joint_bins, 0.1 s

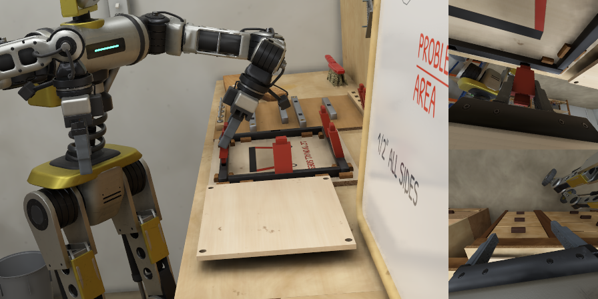R joints 97 73 -85 120 98 -99 -2, 359 -301 158, -1 0 -100, -77 64 1, 110. L joints 75 34 -77 94 110 -92 -83, 381 73 90, -42 -32 -85, 60 -80 0, 38. Torso joints 473. Base. Camera 1305 -1032 492, -62 73 -28, 78 62 -10

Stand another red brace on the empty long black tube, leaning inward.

128 128 128 128 128 128 128 255 127 128 128 128 127 129 128 64 128 128 128 128
